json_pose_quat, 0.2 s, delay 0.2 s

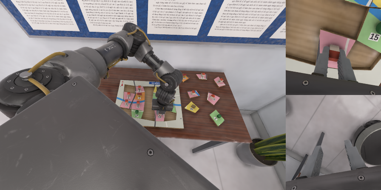R 400 -498 882, 0 0 -100, -100 6 0, 44. L 403 160 801, 0 0 -100, 59 -80 0, 18. Base. Head 40 57. Camera 104 45 1470, 41 35 -84, 64 -77 0
{"right": {"position": [0.400, -0.498, 0.882], "rotation": [0.002, -0.686, 0.727, -0.001], "gripper": 0.044}, "left": {"position": [0.403, 0.160, 0.801], "rotation": [0.000, 0.950, 0.312, 0.000], "gripper": 0.018}, "base": [0.000, 0.000, 0.000], "head": [0.699, 0.999]}

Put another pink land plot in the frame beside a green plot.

{"left": {"position": [0.403, 0.160, 0.800], "gripper": 0.044}}
